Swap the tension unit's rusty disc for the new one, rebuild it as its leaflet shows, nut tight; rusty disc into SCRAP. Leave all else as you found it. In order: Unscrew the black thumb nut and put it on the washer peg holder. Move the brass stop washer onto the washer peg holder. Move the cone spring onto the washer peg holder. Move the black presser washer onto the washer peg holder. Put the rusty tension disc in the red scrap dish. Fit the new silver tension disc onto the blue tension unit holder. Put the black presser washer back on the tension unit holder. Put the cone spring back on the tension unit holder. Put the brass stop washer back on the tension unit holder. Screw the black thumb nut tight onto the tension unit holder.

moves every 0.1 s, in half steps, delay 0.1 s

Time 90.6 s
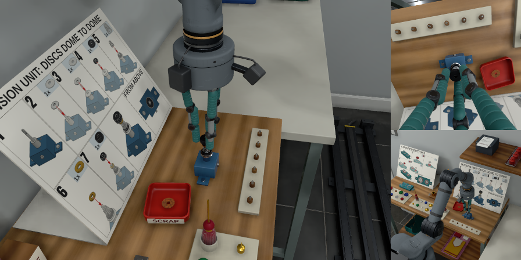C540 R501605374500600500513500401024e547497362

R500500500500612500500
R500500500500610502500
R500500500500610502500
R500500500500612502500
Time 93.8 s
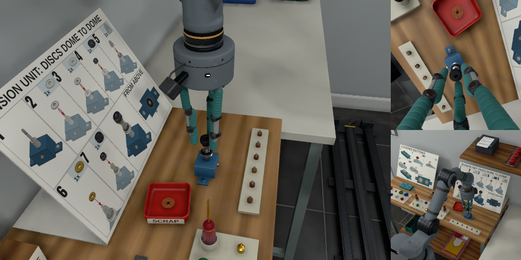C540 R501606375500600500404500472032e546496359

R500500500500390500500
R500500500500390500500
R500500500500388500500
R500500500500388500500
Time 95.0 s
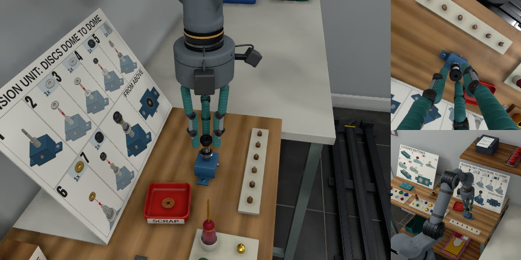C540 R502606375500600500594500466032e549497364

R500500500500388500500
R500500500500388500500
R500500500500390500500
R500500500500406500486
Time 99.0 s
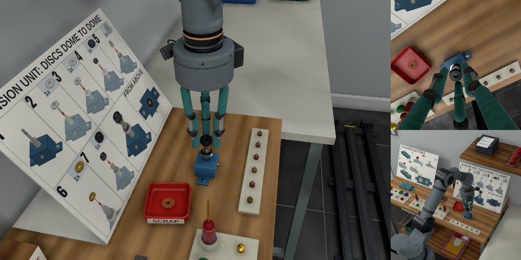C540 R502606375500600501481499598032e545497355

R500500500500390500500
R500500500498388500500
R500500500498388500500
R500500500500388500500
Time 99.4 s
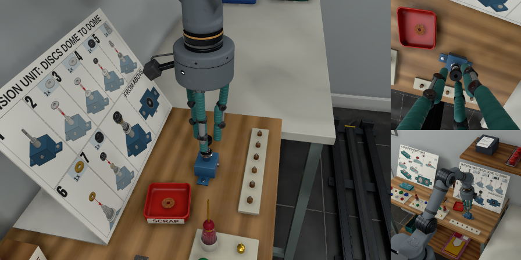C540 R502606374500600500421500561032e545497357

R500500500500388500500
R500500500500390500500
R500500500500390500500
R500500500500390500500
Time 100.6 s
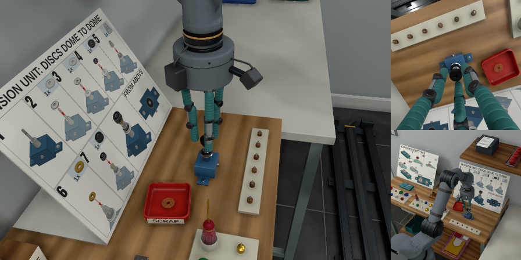C540 R501606374500600500538500407032e548497362

R500500500500390500500
R500500500500388500500
R500500500500388500500
R500500500500388500500
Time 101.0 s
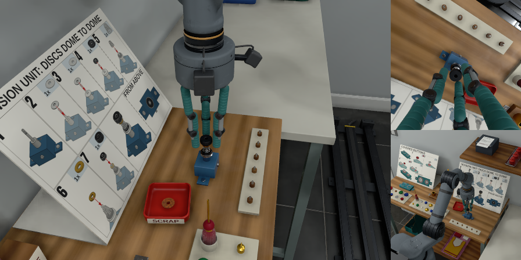C540 R502606375500600500594500466032e549497364

R500500500500390500500
R500500500500390500500
R500500500500388500500
R500500500500404500486
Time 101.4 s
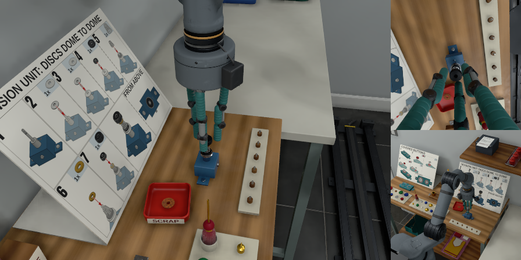C540 R502606374500600500593500537032e549498365

R500500500500482500500
R500502500500566500500
R500502500500604500500
R500502500500610500500
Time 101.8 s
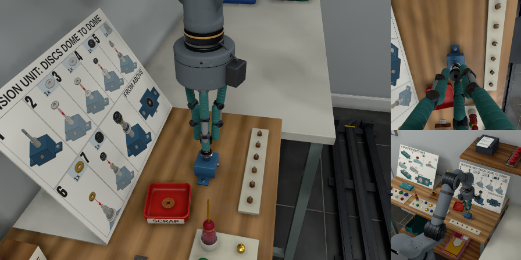C540 R502606375500600500594500533024e549498365

R500502500500612500500
R500502500500612500500
R500502500500612500490
R500502500498610500500
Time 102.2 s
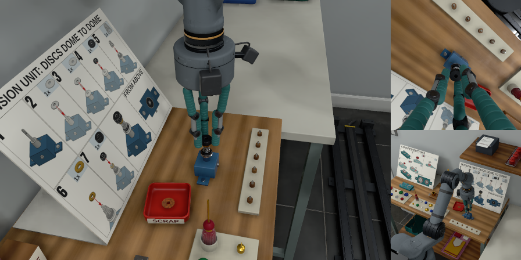C540 R502606374500600501582500443024e548497363

R500502500498610500500
R500502500498612500500
R500502500498612500500
R500502500498610500500
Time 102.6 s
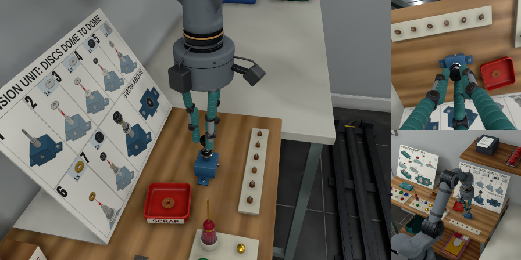C540 R501606374500600500513500401024e547497362

R500502500498612500500
R500502500500612500500
R500502500500610500500
R500502500500610502500
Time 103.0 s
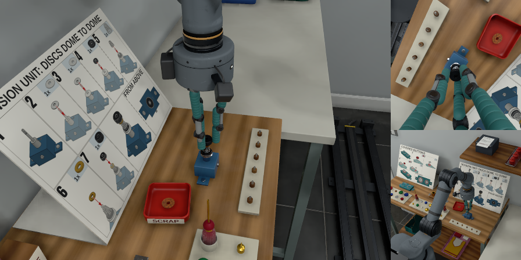C540 R501606375500600500443500418023e546497361

R500502500500610502500
R500502500500612500500
R500502500500612500500e500500500
R500500500500610500500
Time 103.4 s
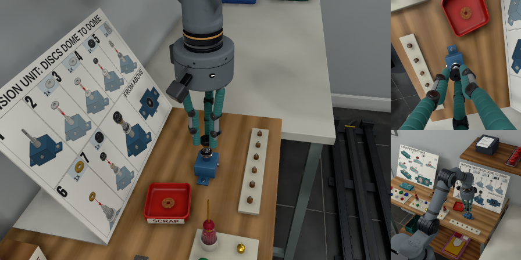C540 R502606375500600500400500497023e546496359

R500500500500610502500
R500500500500612502500
R500500500500612500500
R500500500500610500500
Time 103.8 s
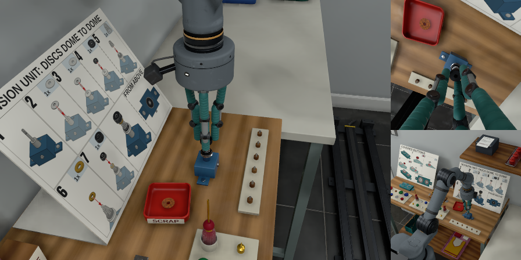C540 R502606374500600500431500572023e545497357

R500500500500612500500
R500500500500612500500
R500500500500612502500
R500500500500604502500
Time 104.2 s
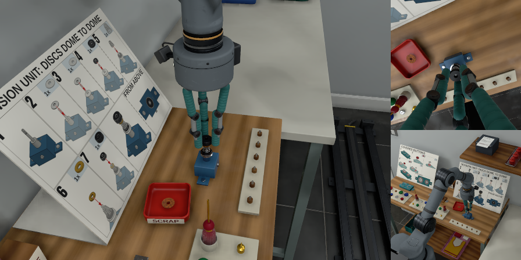C540 R502606374500600500507500600023e545497355

R500500500500564500500
R500500500500522500500
hold
hold
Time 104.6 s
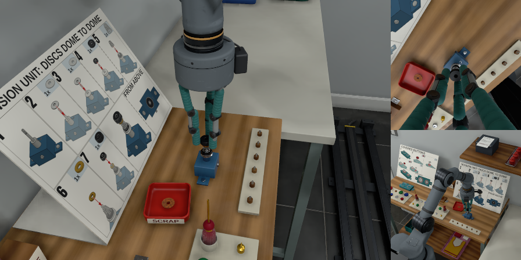C540 R502606374500600500535500594024e545497354

R500500500500454500510
R500500500500408500508
R500500500500388500500
R500500502500388500500
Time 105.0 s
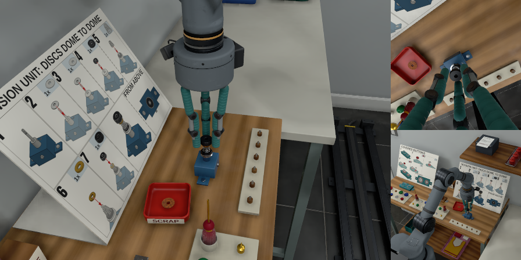C540 R502606374500600500492500600031e545497355

R500500500500388500500
R500500500500390500500
R500500500500390500500
R500500500500388500500
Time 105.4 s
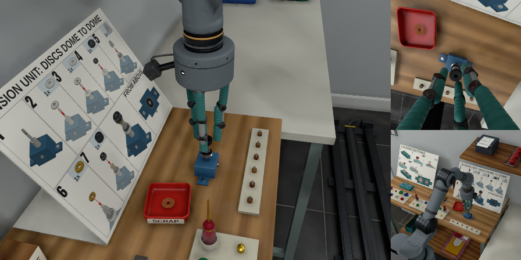C540 R502606375500600500421500561032e545497357

R500500500500390500500
R500500500500390500500
R500500500500388500500
R500500500500388500500
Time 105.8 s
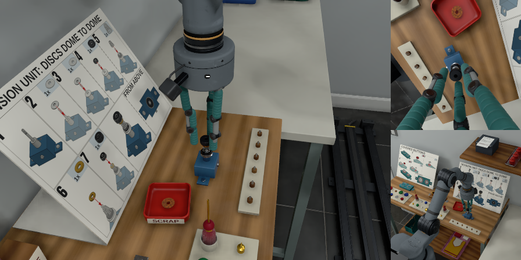C540 R501606375500600500402500482032e546496359

R500500500500390500500
R500500500500390500500
R500500500500390498500
R500500500500388498500
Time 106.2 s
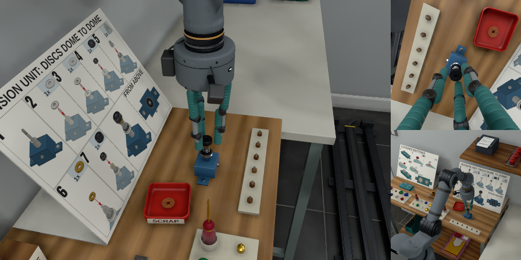C540 R501606374500600500447500415032e547496361

R500502500500390500500
R500500500500390500500
R500500500500388500500
R500500500500388500500
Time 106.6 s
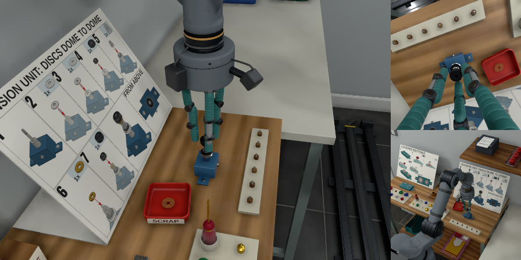C540 R501606375500600500538500407032e548497363

R500500500500388500500
R500500500500390500500
R500500500500390500500
R500500500500404500486
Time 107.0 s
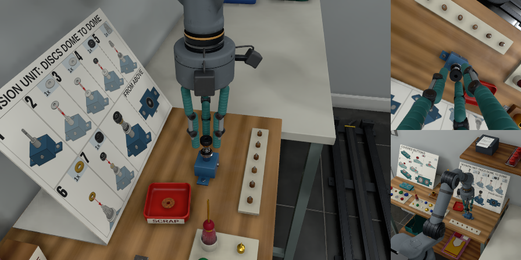C540 R502606375500600500590500456032e548497364

R500500500500482500500
R500500500500564500500
R500500500500604500500
R500500500500612500500
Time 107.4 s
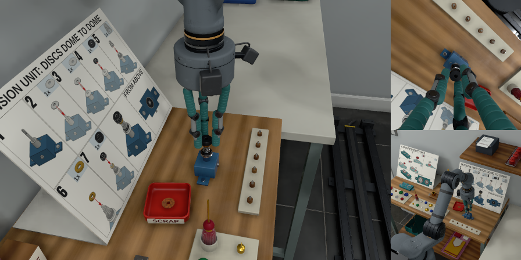C540 R502606374500600500588500453024e548497364

R500500500500612500500
R500500500498610500500
R500500500498610500490
R500502500498610500500
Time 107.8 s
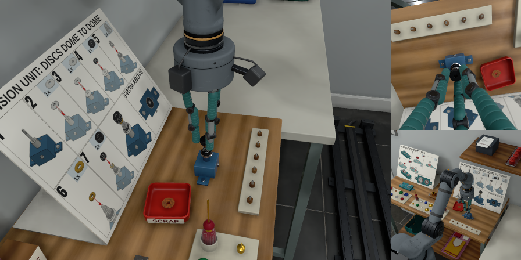C540 R501606374500600500513500401024e547497362

R500502500500612500500
R500502500500612500500
R500500500500610500500
R500500500500610500500
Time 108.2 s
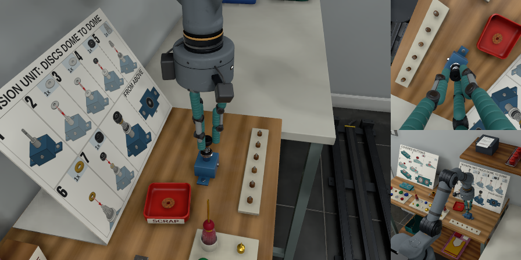C540 R501606375500600500444500417023e547497361

R500500500500612500500
R500500500500612500500
R500500500500610502500
R500500500500612502500
